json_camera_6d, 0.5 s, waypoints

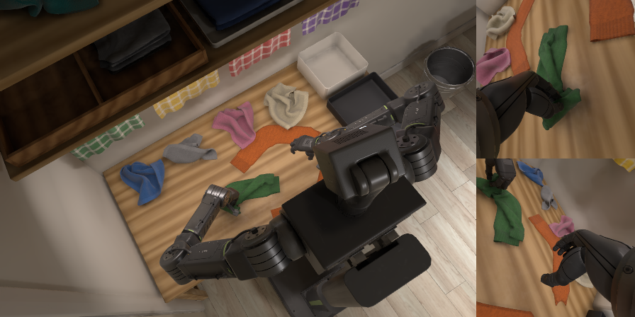R 241 -15 1422, 9 36 93, -87 -42 25, 50, tips 13 8 105, 18 71 105, 3 71 105, -10 71 102, -23 72 91. L -29 187 1478, -11 64 76, -53 61 -59, 1, tips 13 -33 103, 17 -47 105, 3 -48 104, -11 -44 103, -23 -45 92. Base. Camera 2288, -10 -36 -93
{"right": {"position": [0.241, -0.015, 1.422], "rotation": [-0.484, 0.830, -0.276, -0.870, -0.423, 0.252], "gripper": 0.050, "thumb": [0.013, 0.008, 0.105], "index": [0.018, 0.071, 0.105], "middle": [0.003, 0.071, 0.105], "ring": [-0.010, 0.071, 0.102], "little": [-0.023, 0.072, 0.091]}, "left": {"position": [-0.029, 0.187, 1.478], "rotation": [0.843, 0.467, -0.266, -0.525, 0.611, -0.592], "gripper": 0.001, "thumb": [0.013, -0.033, 0.103], "index": [0.017, -0.047, 0.105], "middle": [0.003, -0.048, 0.104], "ring": [-0.011, -0.044, 0.103], "little": [-0.023, -0.045, 0.092]}, "base": [0.000, 0.000, 0.000]}

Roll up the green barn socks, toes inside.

{"right": {"position": [0.241, -0.015, 1.422], "rotation": [-0.484, 0.830, -0.276, -0.870, -0.424, 0.251], "gripper": 0.050, "thumb": [0.013, 0.008, 0.105], "index": [0.018, 0.071, 0.105], "middle": [0.003, 0.071, 0.106], "ring": [-0.010, 0.071, 0.102], "little": [-0.023, 0.073, 0.091]}, "left": {"position": [-0.017, 0.174, 1.492], "rotation": [0.844, 0.468, -0.263, -0.454, 0.363, -0.814], "gripper": 0.000, "thumb": [0.014, -0.044, 0.099], "index": [0.017, -0.040, 0.103], "middle": [0.003, -0.046, 0.103], "ring": [-0.010, -0.043, 0.102], "little": [-0.023, -0.044, 0.092]}, "base": [0.000, 0.000, 0.000]}
